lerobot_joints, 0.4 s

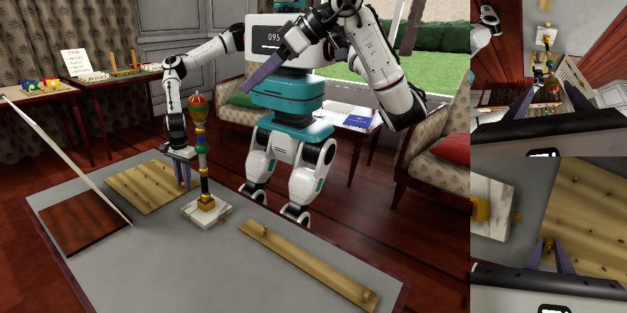R joints 68 30 -102 80 74 -65 -134, 472 -167 16, -1 0 -100, 17 -98 0, 30. L joints 53 44 -14 116 95 -98 -13, 443 150 451, 25 -68 -69, 94 34 0, 80. Torso joints 361. Camera 966 573 604, -64 -60 -48, -68 73 -1
{"right_j1.pos": 67.9, "right_j2.pos": 29.7, "right_j3.pos": -102.0, "right_j4.pos": 79.8, "right_j5.pos": 73.8, "right_j6.pos": -65.0, "right_j7.pos": -134.2, "right_grip.pos": 23, "left_j1.pos": 52.7, "left_j2.pos": 43.6, "left_j3.pos": -14.1, "left_j4.pos": 115.8, "left_j5.pos": 95.2, "left_j6.pos": -98.0, "left_j7.pos": -12.6, "left_grip.pos": 62, "t1.pos": 360.9}

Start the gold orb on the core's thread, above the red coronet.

{"right_j1.pos": 68.9, "right_j2.pos": 30.5, "right_j3.pos": -101.7, "right_j4.pos": 81.5, "right_j5.pos": 74.1, "right_j6.pos": -66.1, "right_j7.pos": -133.7, "right_grip.pos": 1, "left_j1.pos": 52.7, "left_j2.pos": 43.7, "left_j3.pos": -14.1, "left_j4.pos": 115.8, "left_j5.pos": 95.3, "left_j6.pos": -98.0, "left_j7.pos": -12.6, "left_grip.pos": 62, "t1.pos": 361.0}
